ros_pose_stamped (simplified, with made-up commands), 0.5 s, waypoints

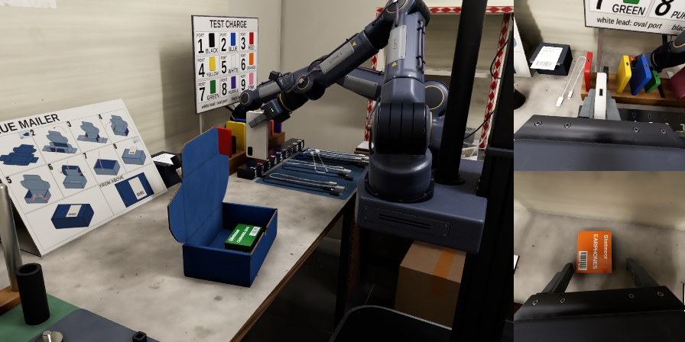R 797 -173 21, 52 15 -84, 27 -96 0, 93. L 551 -7 175, 82 2 -58, 3 -100 0, 14. Base. Camera -110 1140 469, 47 -82 -33, -87 -50 1
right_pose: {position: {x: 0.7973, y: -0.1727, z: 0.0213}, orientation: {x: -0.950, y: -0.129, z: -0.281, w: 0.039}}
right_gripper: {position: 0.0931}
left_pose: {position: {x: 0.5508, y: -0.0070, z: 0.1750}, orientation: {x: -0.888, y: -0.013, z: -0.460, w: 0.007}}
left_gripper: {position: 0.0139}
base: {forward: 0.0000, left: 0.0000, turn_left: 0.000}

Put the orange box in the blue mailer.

right_pose: {position: {x: 0.8006, y: -0.1718, z: 0.0175}, orientation: {x: -0.950, y: -0.129, z: -0.281, w: 0.039}}
right_gripper: {position: 0.0531}
left_pose: {position: {x: 0.5507, y: -0.0071, z: 0.1754}, orientation: {x: -0.888, y: -0.012, z: -0.460, w: 0.008}}
left_gripper: {position: 0.0000}
